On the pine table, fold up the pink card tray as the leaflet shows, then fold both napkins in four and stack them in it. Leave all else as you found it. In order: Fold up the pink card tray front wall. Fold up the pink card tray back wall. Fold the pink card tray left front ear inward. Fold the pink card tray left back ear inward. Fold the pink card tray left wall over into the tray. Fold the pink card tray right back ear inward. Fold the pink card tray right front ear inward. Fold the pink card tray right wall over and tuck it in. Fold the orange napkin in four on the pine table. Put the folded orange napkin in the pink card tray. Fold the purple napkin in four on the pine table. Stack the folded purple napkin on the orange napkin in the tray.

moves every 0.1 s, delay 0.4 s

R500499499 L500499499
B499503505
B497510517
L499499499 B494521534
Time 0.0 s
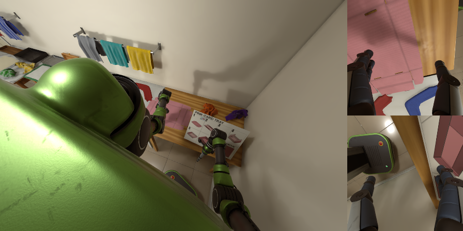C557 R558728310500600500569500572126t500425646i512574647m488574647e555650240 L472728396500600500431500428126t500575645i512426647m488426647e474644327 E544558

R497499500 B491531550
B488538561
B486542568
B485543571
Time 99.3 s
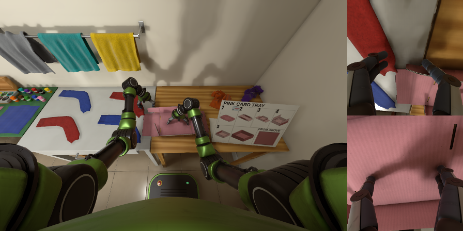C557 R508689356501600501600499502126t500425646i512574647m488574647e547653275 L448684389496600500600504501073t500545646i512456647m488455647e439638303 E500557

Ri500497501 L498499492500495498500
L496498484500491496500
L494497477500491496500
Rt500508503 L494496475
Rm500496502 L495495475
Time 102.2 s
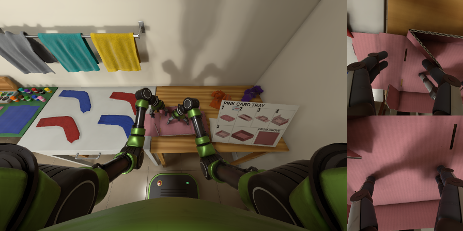C557 R508689356501600501600499502126t500425645i512574647m488574647e547653275 L474683370500600500600500509073t500546646i512456647m488455647e448649285 E500557

L460492495
L471495499
Rt500509503 L484497501
hold
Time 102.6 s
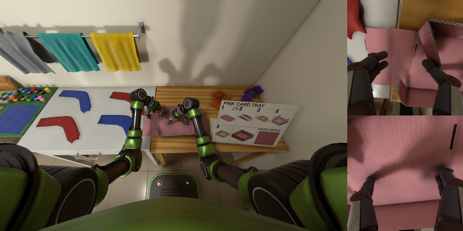C557 R508689356501600501600499502126t500425645i512574647m488574647e547653275 L466680365500600500600500509073t500546646i512456647m488455647e446650282 E500557

hold
hold
hold
Ri500497501 L489504498500497499500t500498500i500502500m500502500
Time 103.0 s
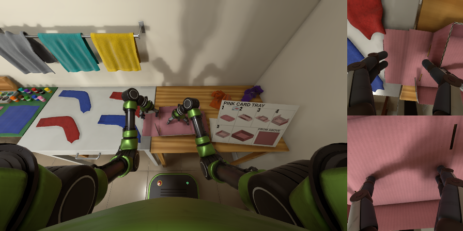C557 R508689356501600501600499502126t500425645i512574646m488574647e547653275 L457678364500600500600500509073t500546646i512456647m488455647e443651281 E500557

Rt500508503 L479509497500493498500t500492500i500506500m500506500
L469513496500490498500t500496498i500502499m500502499
L468513496501489497500t500491499i500507499m500507500
L475510497501488496500t500502496i500500495m500501495
L484507499502488495500t500499500i500501500m500502500
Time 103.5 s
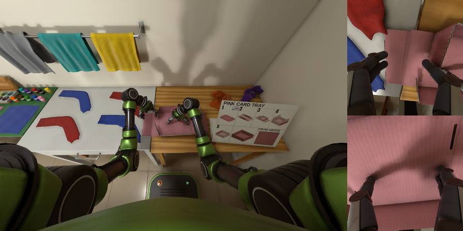C557 R508689356501600501600499502126t500425645i512574646m488574647e547653275 L454679364501600500599499512070t500544646i512457647m488457647e442651281 E500557

Rt500508504i500497502 L491504500502487495500t500490498i500507499m500508499
L495504501503487495500t500498493i500502493m500502493
L496503501503487495500t500501493i500501493m500501493
Rm500496501 L497503501503487494500t500504493i500498493m500498493
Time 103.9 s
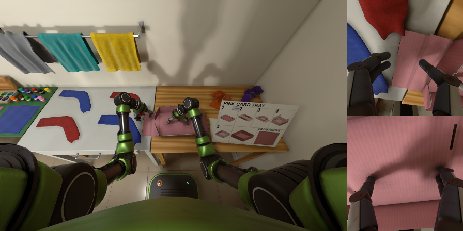C557 R508689356501600501600499502126t500425645i512574646m488574647e547653275 L446683363505600501597495523060t500539643i512462644m488462644e440652278 E500557

L497503501502487494500t500499493i500501493m500501493
Ri500497501 L496504501502487494500t500496493i500503493m500503493
Rt500509503 L496503501502487494500t500496494i500504494m500504494
L497503501503487495500t500495497i500505497m500504497
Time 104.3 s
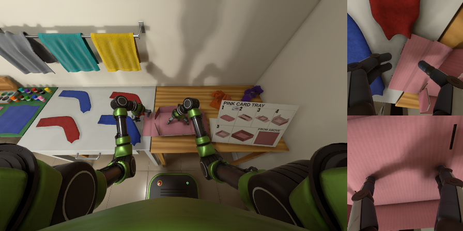C557 R508689356501600501600499502126t500425646i512574647m488574647e547653275 L444684364511599505592488537056t500537637i512464638m488464638e439653273 E500557

Ri500498500 L498506499502490496500i500503499m500502499
L500509498t500491496i500507498m500507498
L501511496t500498499i500502499m500502499
Ri500497501 L502512496t500494498i500505499m500506499
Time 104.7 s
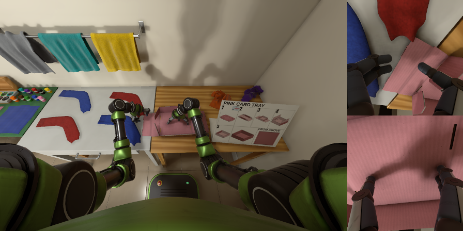C557 R508689356501600501600499502126t500425646i512574647m488574646e547653275 L443685364516598509585481550047t500533630i512468631m488469631e439654269 E500557

Rt500508503 L502511497t500502502i500499501m500500501
Rm500496502 L501510498
L501509499m500498501
L501508500
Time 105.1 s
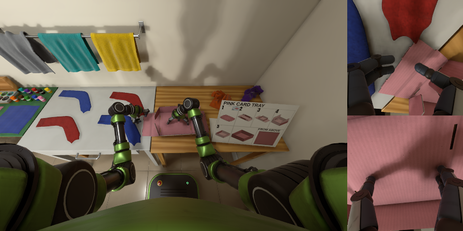C557 R508689356500600501600500502126t500425646i512574646m488574646e547653275 L443688363518598511581479554037t500527628i512473630m488473630e440655266 E500557

L501506500
hold
hold
hold
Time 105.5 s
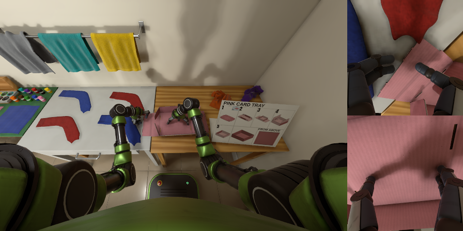C557 R508689356501600501600499502126t500425646i512574646m488574647e547653275 L443691363518598511582479554039t500528629i512472631m488473631e440655265 E500557

L503501499
Ri500497502 L506501500
L507501500
L507501500
L506501500
L506501500
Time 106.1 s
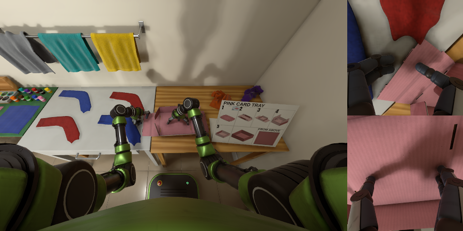C557 R508689356501600501600499502126t500425646i512574646m488574647e547653275 L443692363518598511582479554039t500529629i512472630m488472631e440655265 E500557

L506501500
L506501500
L506501500
L506501499
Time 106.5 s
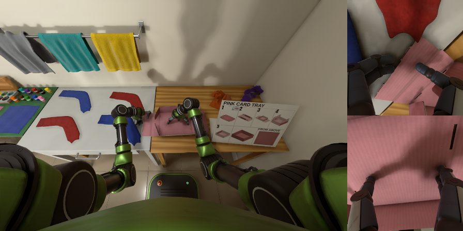C557 R508689356501600501600499502126t500425646i512574647m488574647e547653275 L445692363518598511582479554039t500529629i512472630m488472631e440655265 E500557

Ri500496501 L507501499
L507501499500500500500m500503500
Rt500508502 L508502499m500504500
Ri500496501 L508502499m500506500
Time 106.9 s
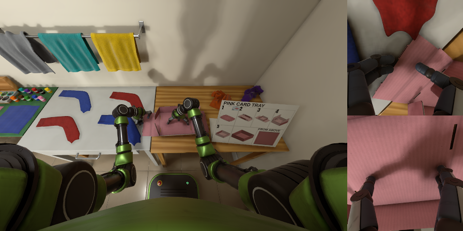C557 R508689356501600501600499502126t500425646i512574647m488574647e547653275 L447692363517598511582479554041t500529629i512472630m488470630e441655265 E500557

Rt500507502 Lm500507500
Lm500509500
Lm500510500
Rt500506503 Lm500511499
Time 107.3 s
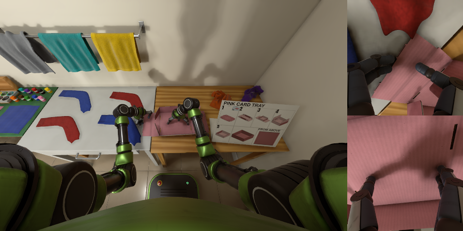C557 R508689356501600501600499502126t500426645i512575646m488575646e548653275 L448692363517598511582480553042t500529629i512472631m488467631e441655265 E500557

Rm500494502 Lm500512499
Rt500505503i500495502 Lm500513499
L506501498m500514499
L506500499m500515499
L506499499m500515498
Rt500505502 L506498499m500516497
L506497499m500517497
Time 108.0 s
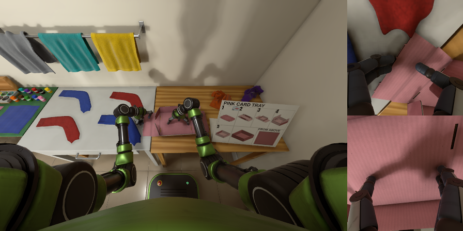C557 R508689356500600501600500502126t500426646i512574646m488575646e548653275 L448692364517598511582480553042t500529629i512472631m488467631e441655265 E500557

Rm500494503 L507497499m500517496
Rt500504502 L507494499m500518495
Rm500493503 L507492499m500518494
Rt500503501i500495502 L507491499
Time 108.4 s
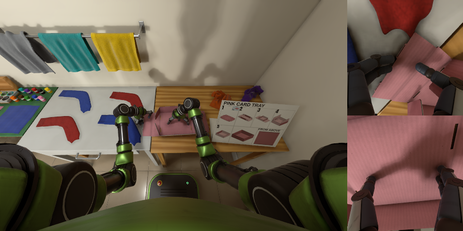C557 R508689356500600501600500502126t500426646i512574646m488575646e548653275 L448691363517598511583480553042t500529629i512472631m488468632e441655265 E500557

Rt500502500 L507490499m500519493
L508489499m500519492
Rm500493502 L508488499
Rt500501501 L508490500m500518493
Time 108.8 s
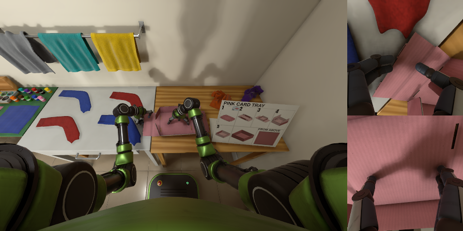C557 R509689356500600501600500502126t500427647i512574646m488574647e548653275 L448689363517598511582480553041t500529629i512472631m488469633e441655265 E500557

Ri500496502
Rt500501501 Lm500514495
L505499501m500513496
Lm500512497
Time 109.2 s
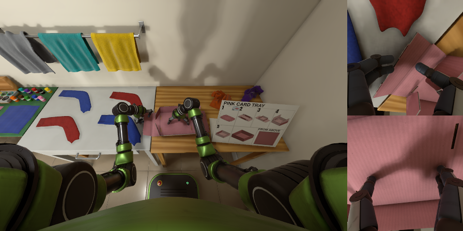C557 R509689357501600501600499501126t500426646i512573647m488574647e548653275 L449686363517598511582480553039t500529629i512472631m488473630e441655266 E500557

Rt500501500 Lm500511497
Ri500497501m500495502 Lm500510498
L504500501
Rt500500501 L506496501m500509499
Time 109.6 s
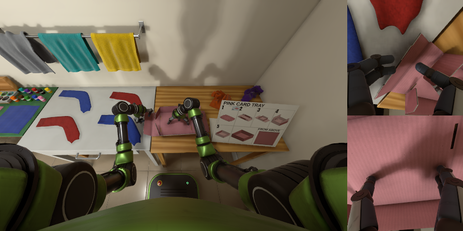C557 R509689357501600501600499501126t500426646i512573647m488573647e548653275 L449684363517598511582480553038t500529629i512472631m488476628e441655266 E500557

L507492501m500509499
L508489501m500508499
Ri500498501 L509488501
Rt500500499 L510485501m500508499
Rm500496501 L511483501m500507499
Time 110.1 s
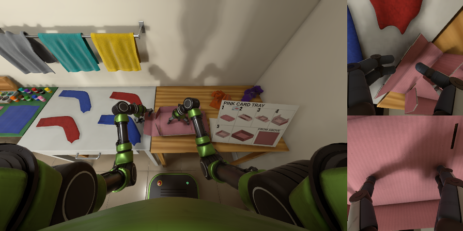C557 R509689357501600501600499501126t500426646i512573647m488573647e548653275 L450684363517598511582480553038t500529629i512472631m488475629e441655266 E500557

Rt500499499 L513480501m500506499
L515479501m500505499
Ri500499500 L518478501m500504499
L521479500m500503499
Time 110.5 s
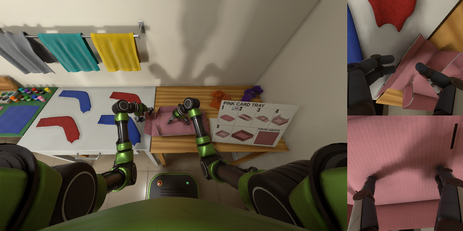C557 R508689357501600501600499501126t500426646i512573647m488573647e547653275 L452679363517598511582480553038t500529629i512472631m488475630e441655267 E500557

Rm500497501 L523480500
L520484500m500501499
L505493500
L486503500m500499500
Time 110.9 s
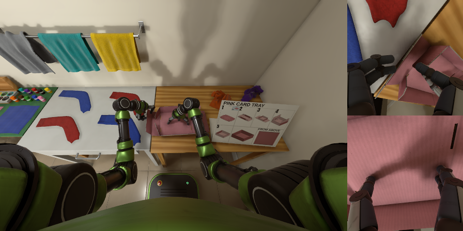C557 R508689356501600501600499501126t500425645i512573647m488573647e547653275 L456673363517598511582480554037t500529629i512472631m488476630e442655269 E500557

L466509500m500499500
Ri500500501m500498502 L454510499501501499500t500498500i500503500m500501500
Ri500501500 L454508498502505496500t500497499i500502500
L459505497504510492500t500495498i500503499m500504499
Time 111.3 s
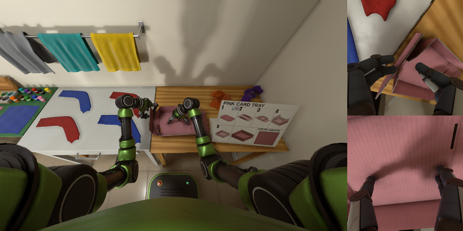C557 R508689356501600501600499501126t500425645i512573647m488573646e547653275 L460669363517598511582480554038t500529629i512472631m488476630e442654270 E500557

L466504496506514488500t500495498i500504499m500504499
Rt500499500 L471504495507516487500t500496501i500505500m500503501
Rm500498501 L480506494507516486500
L490509494506516485500t500498500i500502500m500501500
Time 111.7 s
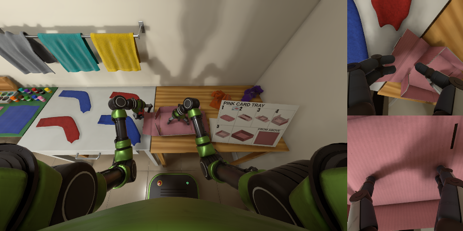C557 R508689356501600501600499501126t500425645i512574647m488574647e547653275 L447672363520597512583477551035t500527629i512474630m488476630e439654270 E500557

Rm500498500 L497512494504515485500t500491496i500506498m500507498
Rt500498500 L501514494504515484500t500496500i500505500m500504500
L502515494503515484500i500504501
Rt500498499 L502515494504515484500t500499500i500502500m500501500
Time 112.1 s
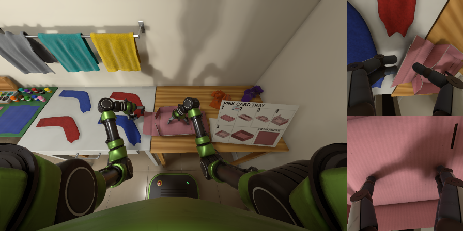C557 R508689356501600501600499501126t500426646i512574647m488574647e547653275 L439673361536592514586462535027t500522629i512478630m488479630e434653271 E500557

L502514494504515485500t500492496i500506498m500506498
Ri500501499 L502514494503514486500t500499500i500501500m500501500
L501509495502510490500t500495498i500504498m500504498
L501505497501506494500t500502502i500500501m500500501
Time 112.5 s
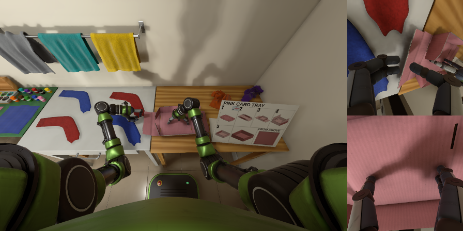C557 R508689356500600501600500501126t500425646i512574647m488573647e547653275 L440677359553584510582446518018t500518629i512483630m488483630e431652274 E500557

Lt500497499i500503499m500503499
Rt500498499 Lt500502502i500499501m500499501
Lt500502502i500499501m500498501
Lm500498502
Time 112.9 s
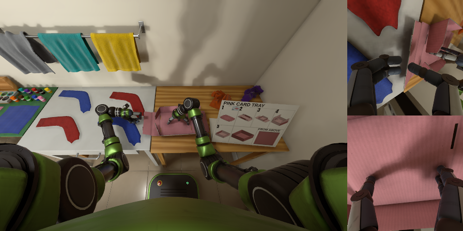C557 R508689356501600501600499501126t500425646i512574646m488574647e547653275 L440681358565576505575435506011t500514627i512486629m488486629e429651277 E500557

L502502500500499502500t500505501i500496501m500496501
L507506500499498506500t500504501i500497501
Ri500501500 L511510500499497509500t500505500i500495500m500495500
L514512501499496512500i500496500
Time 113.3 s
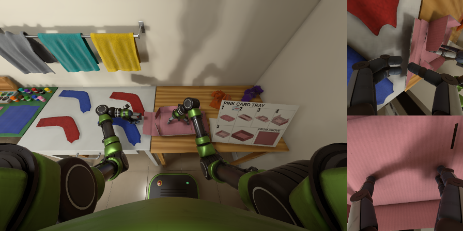C557 R508689356501600501600499501126t500425645i512574646m488574647e547653275 L441681357567574504574433504011t500514628i512486630m488486630e429651277 E500557

L515513501499496512500t500505500i500495500m500494500
L514513501499496513500m500496500
Ri500500501m500499501 L516511501499496510500t500506500i500495500m500494500
L519506501t500504500i500496500m500496500
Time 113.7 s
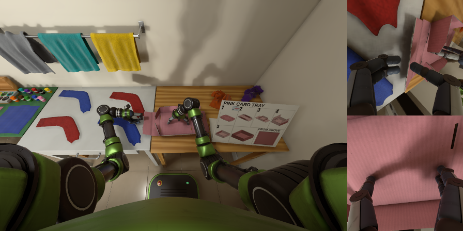C557 R508689356501600501600499501126t500425645i512574646m488574646e547653275 L442683357562578505578438506020t500519629i512482630m488482630e431652275 E500557

L523502501500499503500t500505500i500494500m500495500
Rt500497499 L525499501
L522495501
L516489501
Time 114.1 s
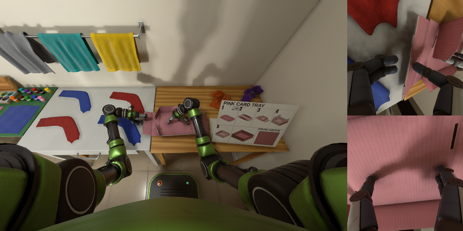C557 R508689356501600501600499501126t500425645i512574647m488574647e547653275 L447687358551586506585448510031t500525629i512477630m488477630e435653272 E500557

Rm500499500 L510482501m500499500
Ri500500499 L508478500
L509475501
L512473501
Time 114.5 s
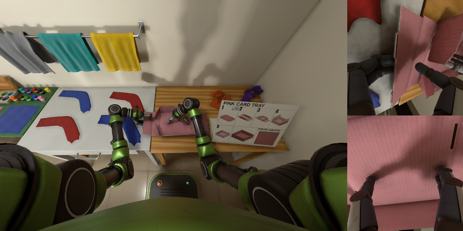C557 R508689356501600501600499501126t500425645i512574647m488574647e547653275 L454687358550587506586450511039t500528629i512472631m488473631e437654271 E500557

L516472501
Rt500498500 L520472501
L524474501
Rt500499499 L527476501m500502499
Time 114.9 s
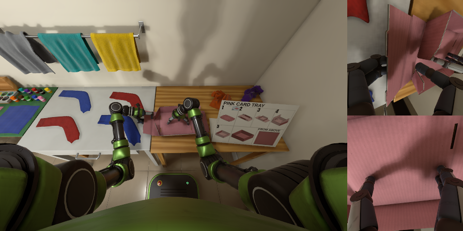C557 R508689356501600501600499501126t500424645i512574646m488574647e547653275 L457680358550587506586450511040t500528629i512472631m488472631e437654271 E500557

L529479501
L531483502i500501500
L532487502
Ri500499501 L533491502m500503499
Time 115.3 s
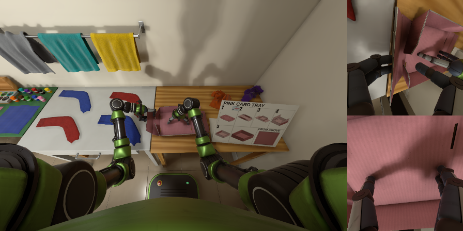C557 R508689356500600501600500501126t500424646i512574646m488574647e547653275 L463672359550587506586450511040t500528629i512472631m488471631e439654272 E500557

L531495502
Rt500499500 L530499501
L524500501m500504499
hold
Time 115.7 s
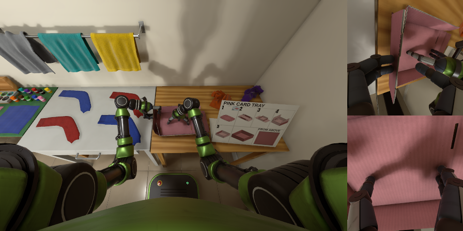C557 R508689356501600501600499501126t500425645i512575646m488574646e547653275 L473666359550587506586450511040t500528629i512472631m488471631e441653273 E500557

Rt500499500
hold
Ri500498501 Lm500502500
hold
